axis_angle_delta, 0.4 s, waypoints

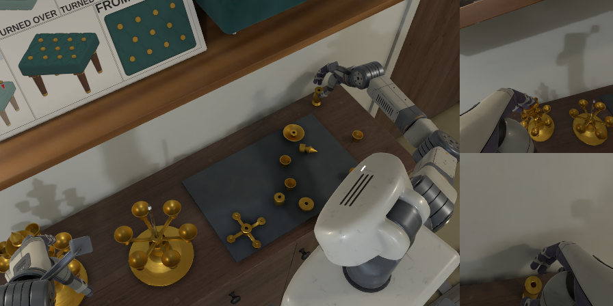R 592 -600 81, 28 34 -90, 76 -64 0, 43, tips 15 18 124, 24 76 125, 6 76 125, -10 40 66, -22 39 60. L 400 361 521, 0 -34 -94, -100 0 0, 96, tips 15 12 123, 21 -106 124, 4 -106 125, -13 -107 122, -28 -104 102. Base. Camera -28 391 1351, 41 -39 -83, -68 -73 1

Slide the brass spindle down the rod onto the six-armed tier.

right position: 0.1 -0.1 -4.1; rotation: -0.39 0.92 -0.06 0.5; thumb: 0.0 0.0 0.0; index: 0.0 0.0 0.0; middle: 0.0 0.0 0.0; ring: 0.0 0.0 0.0; little: 0.0 0.0 0.0
left position: 0.0 0.0 0.0
base: 0.0 0.0 0.0
